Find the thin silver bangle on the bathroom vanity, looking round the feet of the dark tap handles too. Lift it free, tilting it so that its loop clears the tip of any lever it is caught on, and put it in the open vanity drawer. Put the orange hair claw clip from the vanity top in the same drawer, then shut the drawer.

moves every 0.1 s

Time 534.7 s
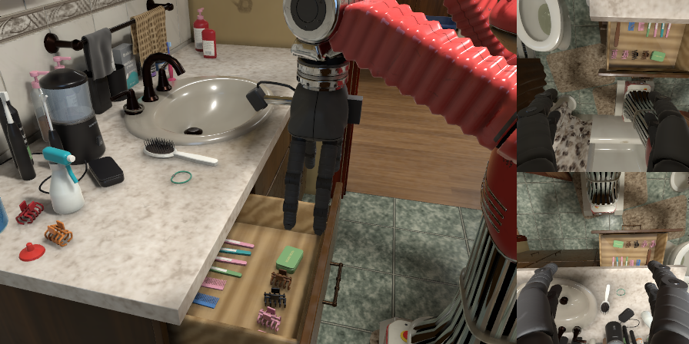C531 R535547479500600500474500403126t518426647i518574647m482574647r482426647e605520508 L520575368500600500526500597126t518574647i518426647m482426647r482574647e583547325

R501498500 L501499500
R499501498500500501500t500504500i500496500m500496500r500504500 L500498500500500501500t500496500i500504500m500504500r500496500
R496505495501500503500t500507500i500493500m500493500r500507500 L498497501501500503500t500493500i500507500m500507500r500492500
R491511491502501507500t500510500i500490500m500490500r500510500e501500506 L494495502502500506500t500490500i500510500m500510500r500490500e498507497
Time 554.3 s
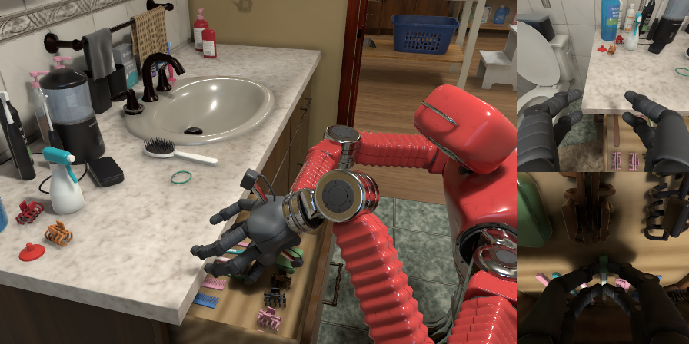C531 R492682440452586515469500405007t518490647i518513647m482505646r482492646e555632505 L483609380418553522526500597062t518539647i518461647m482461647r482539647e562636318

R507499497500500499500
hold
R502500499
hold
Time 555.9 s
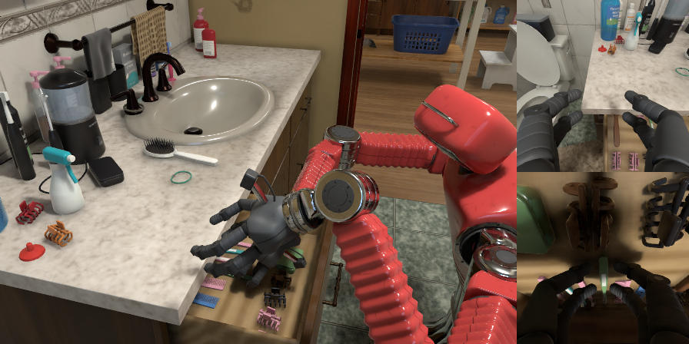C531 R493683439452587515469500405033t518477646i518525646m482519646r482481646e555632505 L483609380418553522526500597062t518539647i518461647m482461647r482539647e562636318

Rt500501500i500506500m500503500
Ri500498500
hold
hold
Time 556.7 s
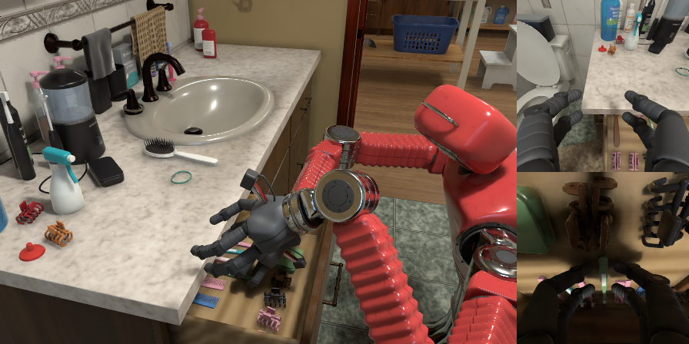C531 R493683439452587515469500405028t518479646i518523646m482520646r482480646e555632505 L483609380418553522526500597062t518539647i518461647m482461647r482539647e562636318

Rt500503499i500497499m500495499r500505499
R501497500t500500501i500499501m500501501r500499501
R500495500500500499500m500503501
R499492500t500498501e501494498
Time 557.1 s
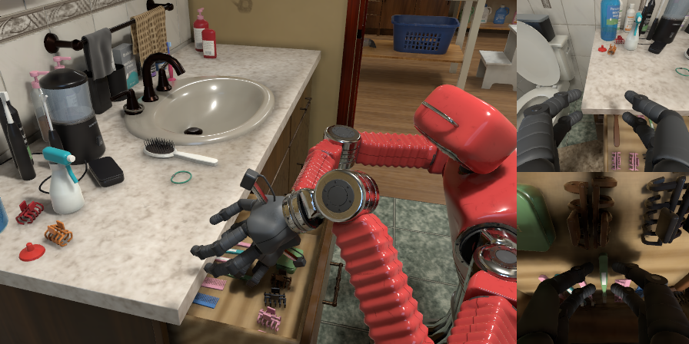C531 R493682439453587515469500405025t518480647i518521646m482519647r482481647e555631505 L483609380418553522526500597062t518539647i518461647m482461647r482539647e562636318

R498488500499500498500e501492498
R498485501499500498500r500499500
R499488501499500498500
R499491500
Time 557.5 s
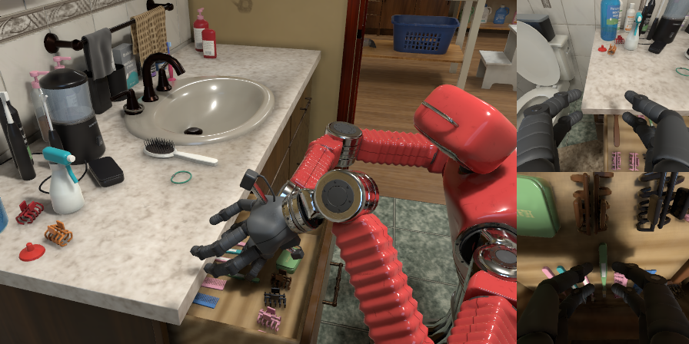C531 R492678439455588514469500405026t518479647i518521647m482521647r482479647e555628504 L483609380418553522526500597062t518539647i518461647m482461647r482539647e562636318

R500495500
hold
hold
Rt500497501i500503501m500503501r500497501
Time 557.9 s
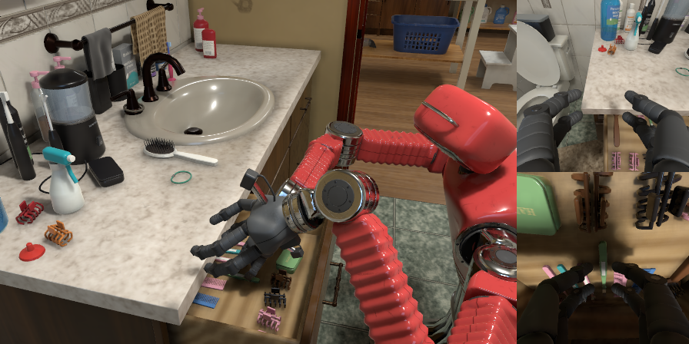C531 R492677439456588514469500405026t518479647i518521647m482521647r482479647e555628504 L483609380418553522526500597062t518539647i518461647m482461647r482539647e562636318

Rt500488503i500514503m500514503r500486503
Rt500471504i500531504m500531504r500469504
Rt500460502i500535502m500536502r500465502
Rt500463498i500533499m500533499r500468499
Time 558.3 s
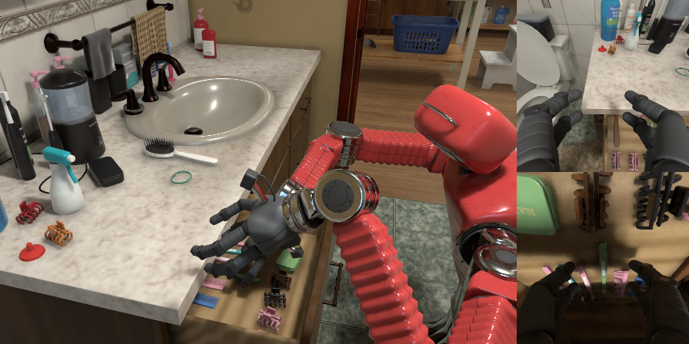C531 R492677439456588514469500405093t518444651i518552651m482553651r482447651e555628504 L483609380418553522526500597062t518539647i518461647m482461647r482539647e562636318

Rt500476495i500523496m500523496r500477496
Rt500488496i500516496m500516496r500484496
Ri500510497m500510497r500490497
Rt501500500
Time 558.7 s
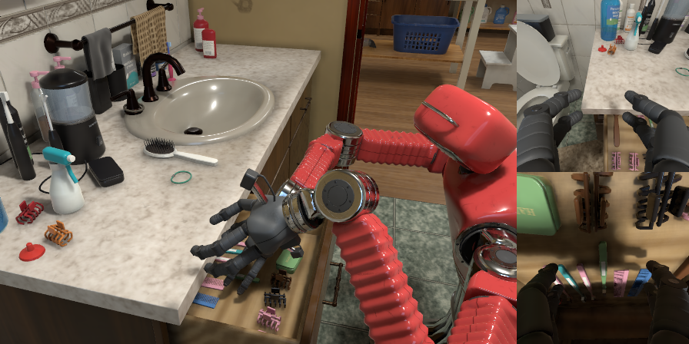C531 R492677439456588514469500405126t518427647i518572647m482572647r482429647e555628504 L483609380418553522526500597062t518539647i518461647m482461647r482539647e562636318

Rt501500500
Rt500499500
R500498500t500507500i500497500m500497500r500503500
Rt500511500i500493500m500493500r500507500
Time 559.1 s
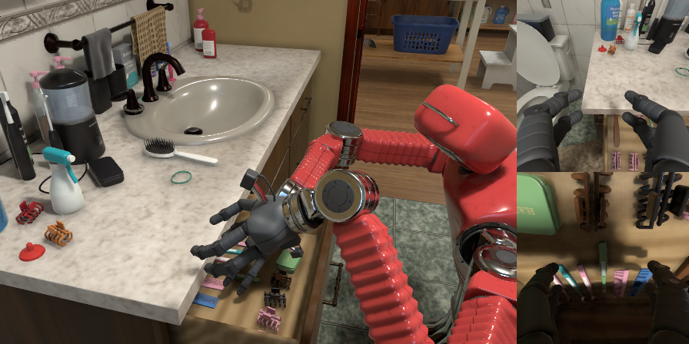C531 R492677440456588514469500405125t519431647i518572647m482572647r482428647e555628504 L483609380418553522526500597062t518539647i518461647m482461647r482539647e562636318

R500498500500500499500t500511500i500490500m500490500r500509500
R499498500t500508499i500490499m500490499r500510499
Rt500506499i500490499m500490499r500510499
R499499501t500505500i500490500m500490500r500511500
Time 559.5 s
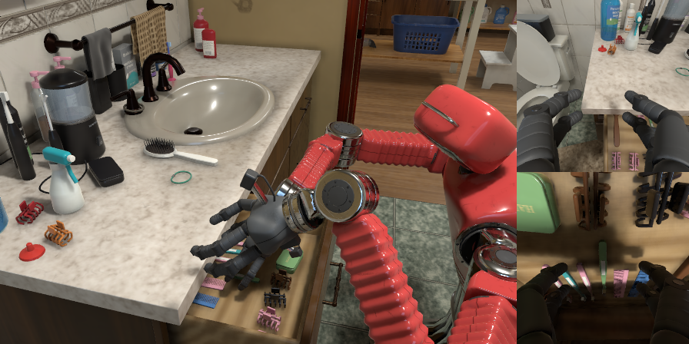C531 R492677440457589514469500405103t519441647i518560646m482560647r482440647e555628504 L483609380418553522526500597062t518539647i518461647m482461647r482539647e562636318

R498499501t500505500i500489500m500489500r500511500
R498499501t500505500i500489500m500489500r500511500
R499498501500500499500t500506500i500488498m500488498r500511498
R499498501t500507500i500488493m500489493r500511493
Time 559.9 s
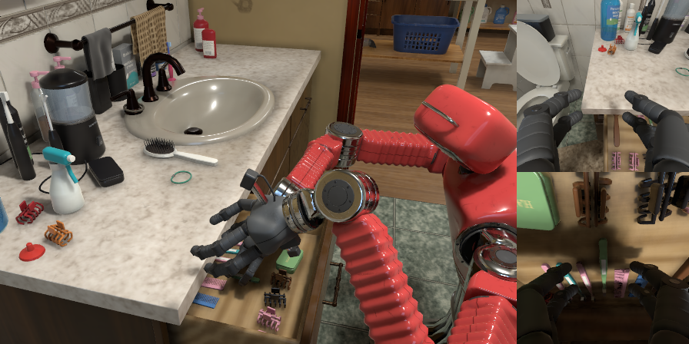C531 R491677440457589514469500405080t519449647i518545645m482545645r482455645e555628503 L483609380418553522526500597062t518539647i518461647m482461647r482539647e562636318

R498498501t500508500i500488489m500489489r500511489
R498499501t500508497i500490486m500489486r500511486
R498498501t500509493i500490490m500490490r500510490
Rt500508490i500490495m500490495r500510495
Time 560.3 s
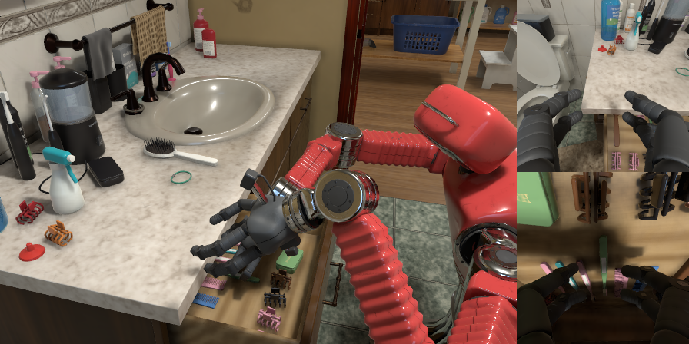C531 R489677440457589514469500405054t519460642i518530631m482531631r482470631e555629503 L483609380418553522526500597062t518539647i518461647m482461647r482539647e562636318

R499498500t500509488i500490499m500490499r500510499
R498499500499500499500t500509491i500495500m500495500r500505500
R498499501t500509494i500495500m500495500r500505500
Rt500508498i500496500m500496500r500504500
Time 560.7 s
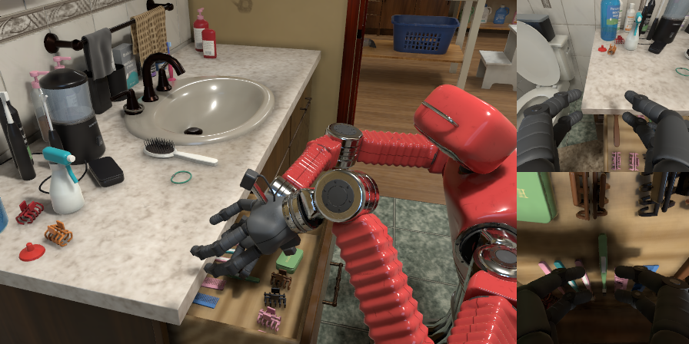C531 R489677441458590513469500405035t519471631i518523631m482523631r482477631e555629503 L483609380418553522526500597062t518539647i518461647m482461647r482539647e562636318

Rt500506499
R500498500t500505500
Rt500502500
Rt500503499i500497498m500497498r500503498
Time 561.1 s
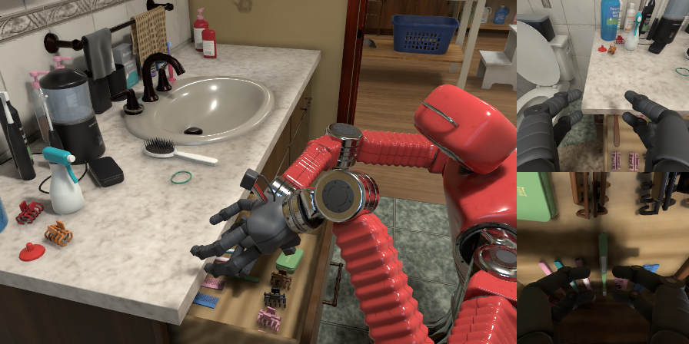C531 R488677441458590513469500405027t519477631i518520631m482520631r482480631e555629503 L483609380418553522526500597062t518539647i518461647m482461647r482539647e562636318

Rt500501500i500500499m500499500r500500499
Rr500501500
Rt500502501i500501501m500501501r500499501
Rt500502500i500501501
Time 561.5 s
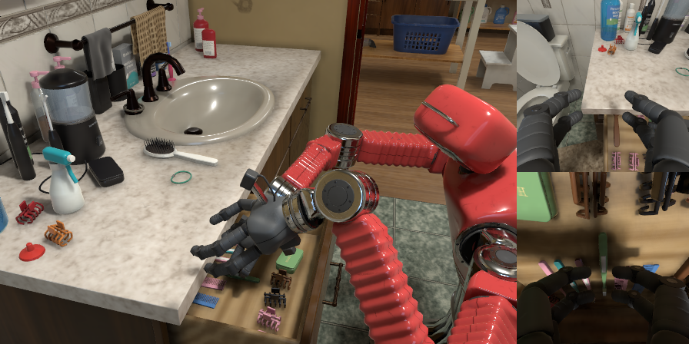C531 R488677441458590513469500405025t519478631i518520630m482519631r482481630e555629503 L483609380418553522526500597062t518539647i518461647m482461647r482539647e562636318

hold
hold
hold
hold
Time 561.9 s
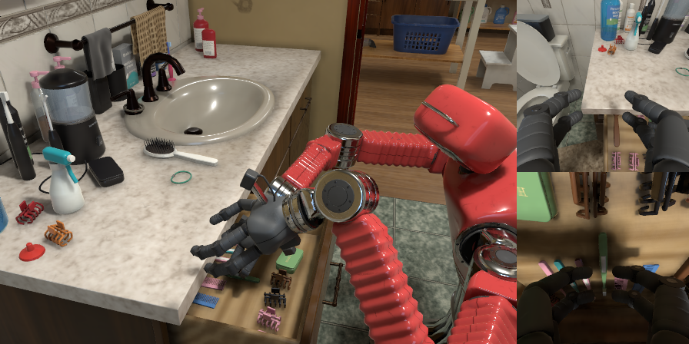C531 R488677441458590513469500405024t519480631i518520631m482519631r482481631e555629503 L483609380418553522526500597062t518539647i518461647m482461647r482539647e562636318

hold
hold
hold
hold
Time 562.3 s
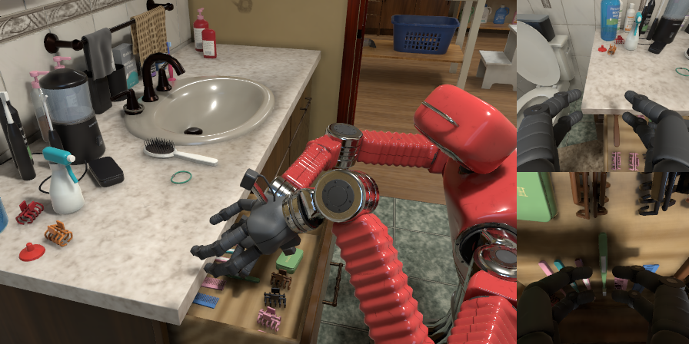C531 R488677441458590513469500405024t519480631i518520631m482519631r482481631e555629503 L483609380418553522526500597062t518539647i518461647m482461647r482539647e562636318

R501500500
R501501500
R500503500
R500505500
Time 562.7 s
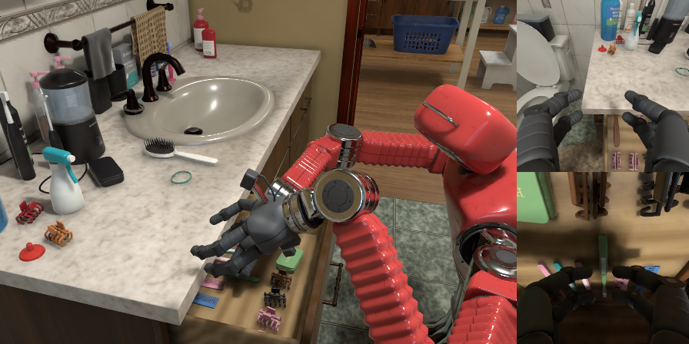C531 R488678441458590513469500405024t519480631i518520631m482519631r482481631e555629503 L483609380418553522526500597062t518539647i518461647m482461647r482539647e562636318

R501507500
R501507500
R501507500
R501507500
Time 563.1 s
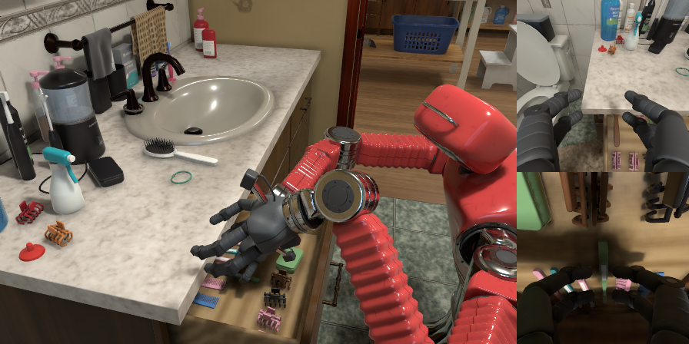C531 R488682441458590513469500405024t519480631i518520631m482519631r482481631e555632503 L483609380418553522526500597062t518539647i518461647m482461647r482539647e562636318

R500507500
R500507500
R501505500
R501503500
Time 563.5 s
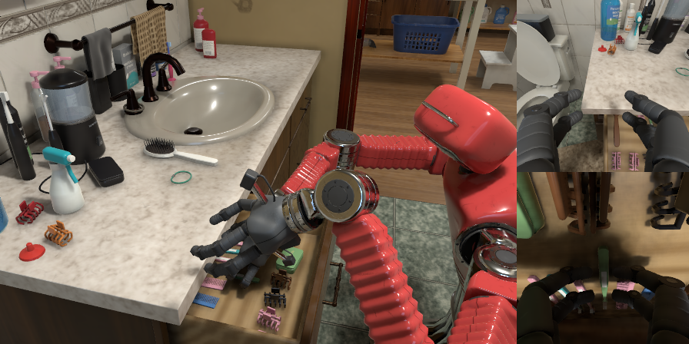C531 R488685441458590513469500405024t519480631i518520631m482519631r482481631e555634504 L483609380418553522526500597062t518539647i518461647m482461647r482539647e562636318

R501501500
hold
hold
hold
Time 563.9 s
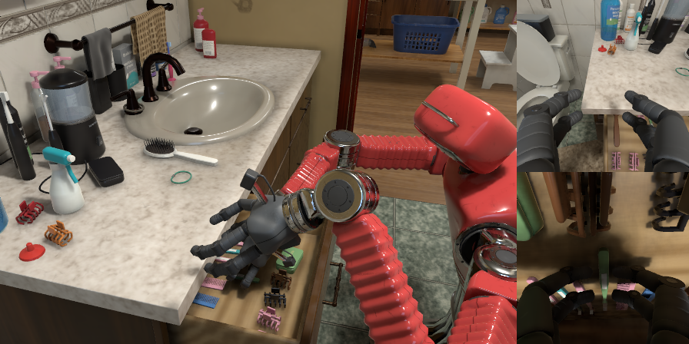C531 R489686441458590513469500405024t519480631i518520631m482519631r482481631e555634504 L483609380418553522526500597062t518539647i518461647m482461647r482539647e562636318

hold
R500499500
hold
R501500499
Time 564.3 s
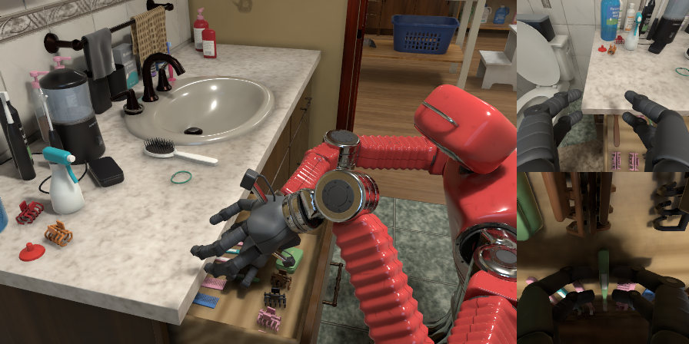C531 R488686441458590513469500405024t519480631i518520631m482519631r482481631e555634504 L483609380418553522526500597062t518539647i518461647m482461647r482539647e562636318

R501500499
R501500500
hold
hold
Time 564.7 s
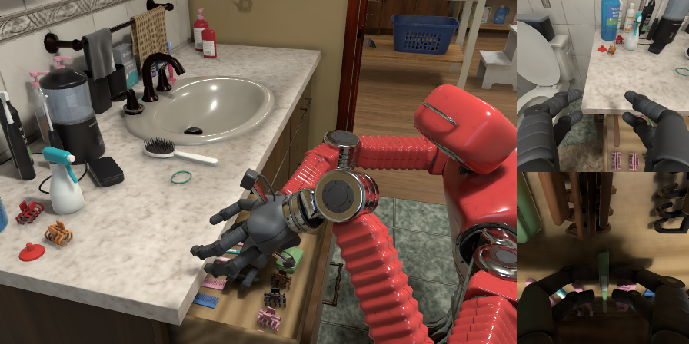C531 R488687441458590513469500405024t519480631i518520631m482519631r482481631e555634504 L483609380418553522526500597062t518539647i518461647m482461647r482539647e562636318

hold
Rt500504500i500497500m500496500r500503500
Rt500505500i500495500m500495500r500505500
Rt500505500i500495500m500495500r500505500
